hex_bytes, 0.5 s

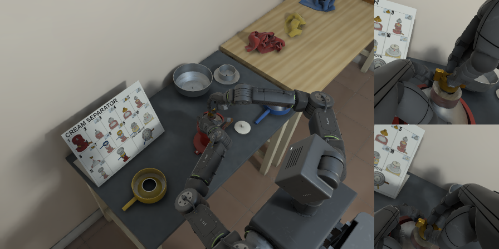R 107 1091 899, -23 97 -9, -59 -6 81, 9, tips 13 28 103, 19 45 103, 6 54 106, -9 36 47, -19 35 43. L 106 1143 893, 34 56 76, 91 0 -41, 72, tips 12 3 105, 20 -81 106, 6 -82 106, -9 -34 55, -18 -33 50. Base. Camera 2117, 0 80 60, 100 0 0

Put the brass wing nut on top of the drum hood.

80D8297AE81482780AFFF8008008008008008008008008008008008008008008008008008008008008001BF800800800800800800800800800800800800800800800800800800
